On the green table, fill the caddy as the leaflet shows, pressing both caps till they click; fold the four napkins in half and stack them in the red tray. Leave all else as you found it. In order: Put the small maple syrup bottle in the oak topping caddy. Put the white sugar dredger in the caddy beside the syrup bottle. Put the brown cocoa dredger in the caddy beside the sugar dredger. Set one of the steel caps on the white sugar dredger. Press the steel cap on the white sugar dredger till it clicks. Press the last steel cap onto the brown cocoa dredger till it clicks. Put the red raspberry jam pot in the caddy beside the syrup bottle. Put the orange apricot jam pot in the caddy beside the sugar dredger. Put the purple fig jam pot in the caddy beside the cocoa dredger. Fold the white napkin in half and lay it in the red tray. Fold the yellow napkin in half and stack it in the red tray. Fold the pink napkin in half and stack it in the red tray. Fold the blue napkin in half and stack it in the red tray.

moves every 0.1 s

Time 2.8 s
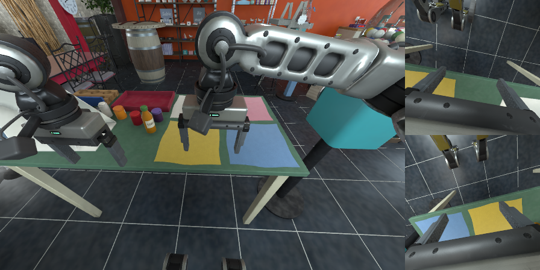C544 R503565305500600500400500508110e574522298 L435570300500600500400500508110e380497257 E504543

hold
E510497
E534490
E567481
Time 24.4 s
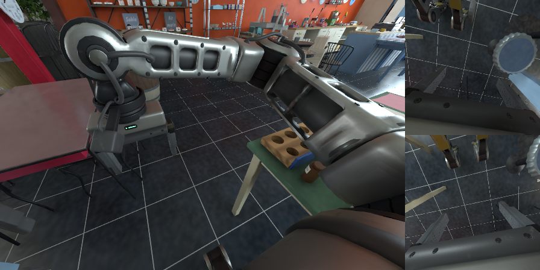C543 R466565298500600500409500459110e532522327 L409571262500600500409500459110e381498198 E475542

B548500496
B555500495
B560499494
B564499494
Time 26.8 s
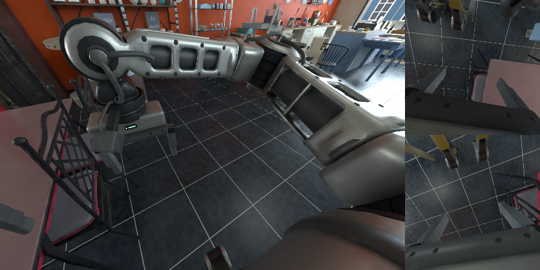C543 R466565298500600500409500459110e532522327 L409571262500600500409500459110e381498198 E475542

B528499459
R501500501 B533498452
B537498446
B540498441
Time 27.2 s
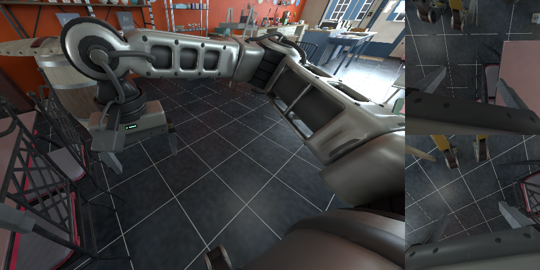C543 R466565299500600500409500459110e532522327 L409571262500600500409500459110e381497198 E475542

L500500501 B542498437
B545497432
B549497428
B551496424
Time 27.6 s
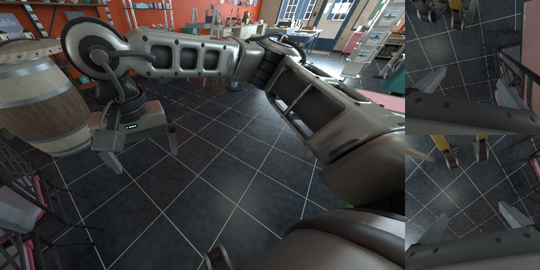C543 R466565299500600500409500459110e532522327 L409571262500600500409500459110e381497198 E475542

B553496421
R501500500 L501500500 B554496419
B556496417
B557496416
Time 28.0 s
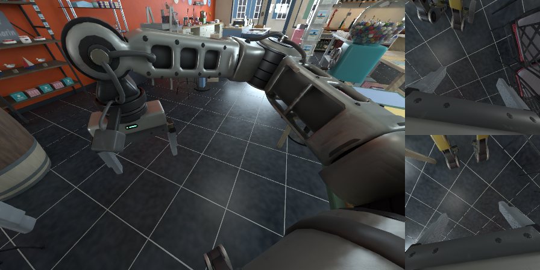C543 R467565299500600500409500459110e532522327 L409571262500600500409500459110e381497198 E475542

B557495416
B556495416
B556495416
B555496417
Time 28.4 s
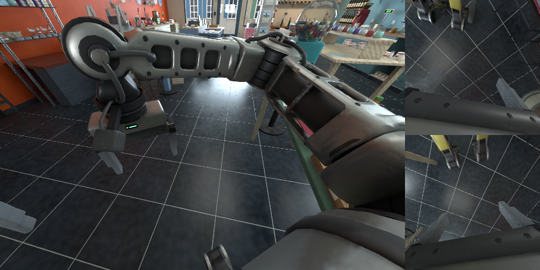C543 R467565299500600500409500459110e532522327 L409571262500600500409500459110e381497198 E475542

B554496419
B552496422
B551497425
B548497429
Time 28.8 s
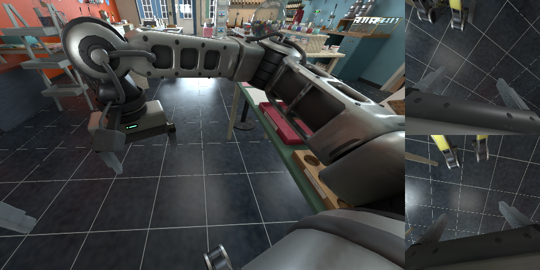C543 R467565298500600500409500459110e532522327 L409571262500600500409500459110e381497198 E475542

B545497433
B542497437
B539498442
B535499448
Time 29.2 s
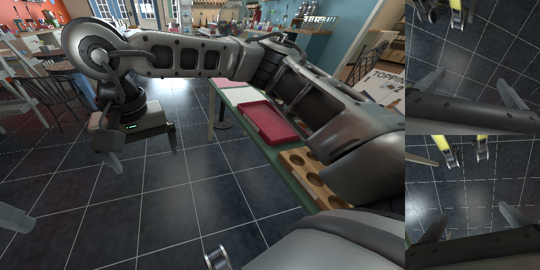C543 R467565298500600500409500459110e532522327 L409571262500600500409500459110e381497198 E475542

L500500499 B531499454
B527499460
B523499466
B518500473
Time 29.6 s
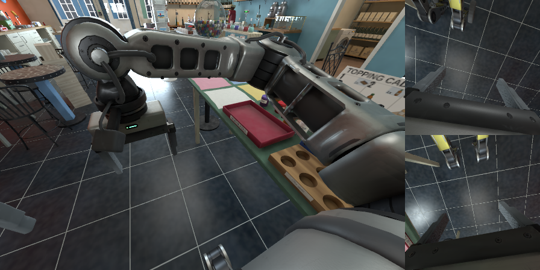C543 R467565298500600500409500459110e532522327 L409571262500600500409500459110e381497198 E475542

R499500499 B513500480
B508500487
L500500499 B504500494
B505500499
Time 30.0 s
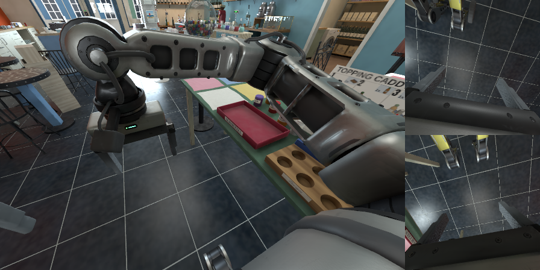C543 R466565298500600500409500459110e532522327 L409571262500600500409500459110e381497198 E475542

B511500500
B521500500
B531500500
B540500500
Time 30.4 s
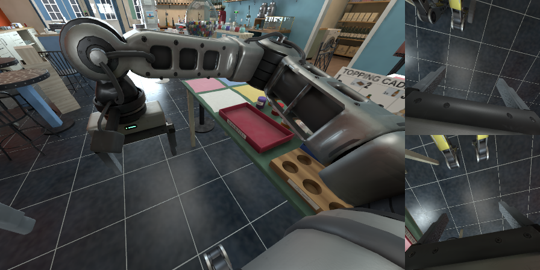C543 R466565298500600500409500459110e531522329 L409571262500600500409500459110e380498200 E475542

B547500500
B554500500
B560500499
B564500499
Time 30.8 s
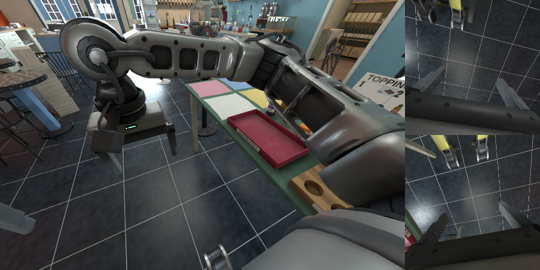C543 R466565298500600500409500459110e532522327 L409571262500600500409500459110e381497198 E475542

B567500500
B568500500
B569500500
B568500500
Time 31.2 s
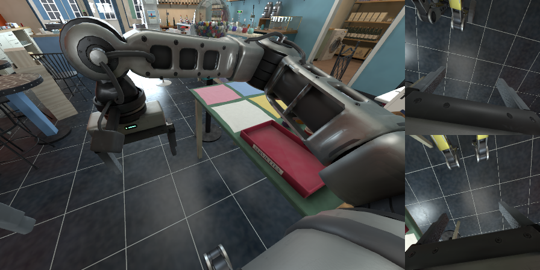C543 R466565298500600500409500459110e530522330 L409571262500600500409500459110e379497201 E475542

B566500500
B562500499
B557500499
B551500500
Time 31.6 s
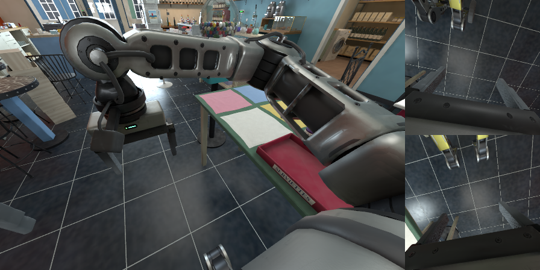C543 R466565298500600500409500459110e532522327 L409571262500600500409500459110e381497198 E475542

B544500500
B536500500
B528500500
B519500500
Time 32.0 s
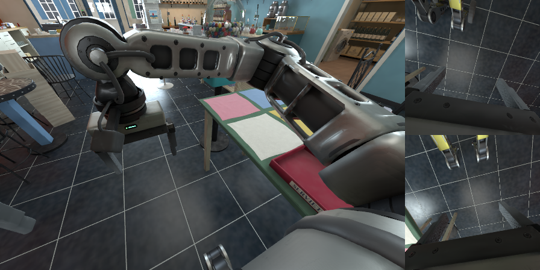C543 R466565298500600500409500459110e532522327 L409571262500600500409500459110e381497198 E475542

B509500500
B502500498
B499500492
B499500485
